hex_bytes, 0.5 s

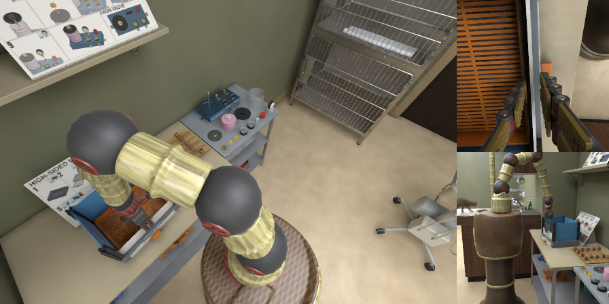R -356 947 279, 0 100 0, 78 0 -62, 21. Base. Camera 1075, 0 82 57, 100 -1 0

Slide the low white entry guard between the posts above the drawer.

A5A94943E7FB8157FE89B800800800
